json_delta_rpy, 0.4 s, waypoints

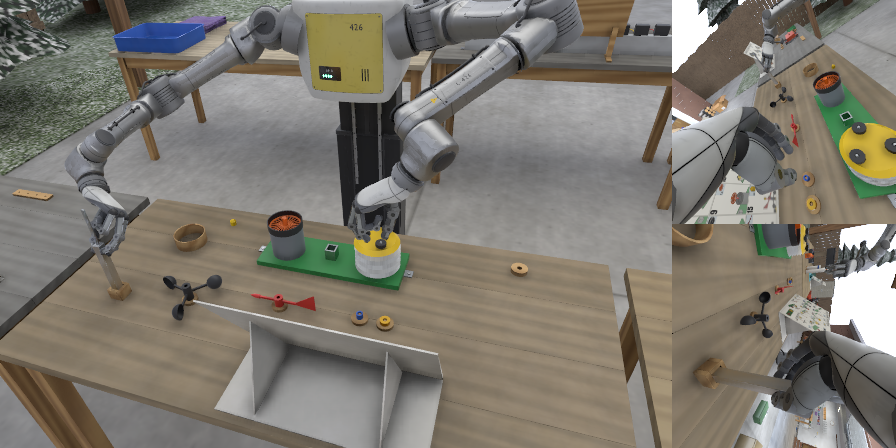R 754 -427 153, 77 3 -64, -4 100 0, 15, tips 16 32 134, 26 64 136, 7 64 136, -11 44 62. L 626 219 222, 0 1 -100, -26 97 1, 21, tips 15 -32 134, 26 -69 136, 7 -69 136, -11 -44 71. Base. Camera 1404 446 847, -75 -30 -59, -33 94 -7

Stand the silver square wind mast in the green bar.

{"right": {"position": {"x": -0.7, "y": -0.1, "z": 26.0}, "grip": 0.00, "thumb": {"thumb_x": 1.0, "thumb_y": 13.1, "thumb_z": -3.9}, "index": {"index_x": -1.3, "index_y": -7.2, "index_z": -2.3}, "middle": {"middle_x": -0.4, "middle_y": -6.3, "middle_z": -2.5}, "ring": {"ring_x": 0.0, "ring_y": 1.4, "ring_z": -1.0}}, "left": {"position": {"x": -0.3, "y": 0.2, "z": 0.2}, "thumb": {"thumb_x": 0.3, "thumb_y": 0.0, "thumb_z": 0.0}, "middle": {"middle_x": 0.0, "middle_y": 0.1, "middle_z": 0.0}, "ring": {"ring_x": 0.0, "ring_y": 0.0, "ring_z": -0.3}}}
